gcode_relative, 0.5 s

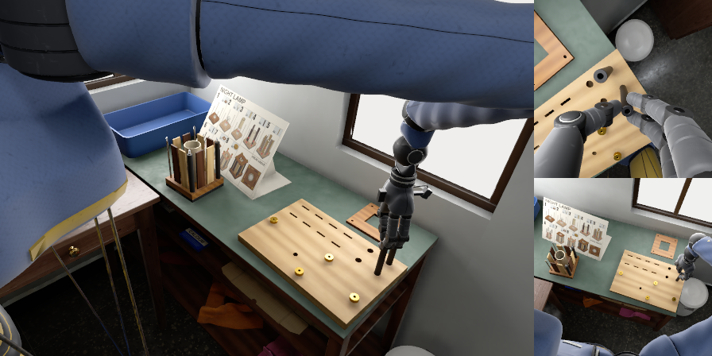R 653 -533 915, -3 -3 -100, -79 -62 4, 6, tips 0 -13 178, 15 15 179, -15 17 179. Camera -178 -670 1611, 70 44 -56, 56 -83 5

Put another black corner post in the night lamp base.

G91 G1 X-0.5 Y0.2 Z13.0 A0.0 B0.0 C0.0 S0.0
M100 (thumb) 0.0 8.8 -3.3
M100 (index) 0.0 -6.6 -2.9
M100 (middle) 0.0 -6.4 -2.9
